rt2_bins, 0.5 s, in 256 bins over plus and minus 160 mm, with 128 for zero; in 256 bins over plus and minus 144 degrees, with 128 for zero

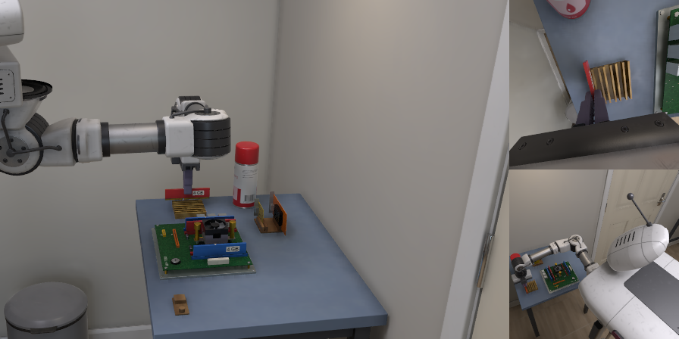R 685 245 53, 0 0 -100, -24 -97 0, 4. Base. Camera 99 -1207 725, 44 82 -36, 89 -46 6

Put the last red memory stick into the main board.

0 124 102 176 128 128 128 255 128 128 128
